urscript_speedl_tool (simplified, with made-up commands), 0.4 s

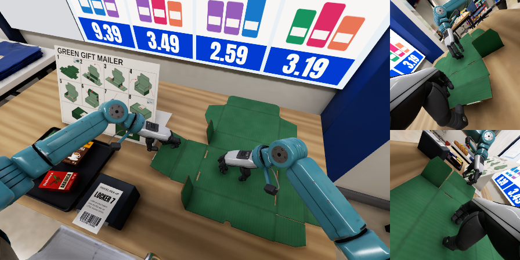R 126 578 293, 0 100 0, -86 0 52, 42, tips 14 17 124, 21 74 125, 4 75 125. L -105 559 379, 11 99 2, -99 12 -8, 27, tips 16 -17 107, 17 -75 108, 6 -44 74. Base. Head 19 50. Camera 595, 0 77 64, 100 0 0

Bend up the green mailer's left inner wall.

right: speedl(in_tool([0.000, 0.000, 0.000, 0.00, 0.00, 0.00]), a=5)
right: rq_move(155)
right: set_thumb([0.003, 0.002, 0.001])
right: set_index([0.002, 0.003, 0.001])
right: set_middle([0.000, 0.000, 0.000])
left: speedl(in_tool([0.025, -0.063, -0.051, 0.00, 0.00, 0.00]), a=5)
left: rq_move(195)
left: set_thumb([0.000, -0.002, -0.002])
left: set_index([0.000, 0.000, 0.000])
left: set_middle([0.000, 0.000, 0.000])
set_base([0.000, 0.000, 0.000])
set_head([0.00, 0.00])
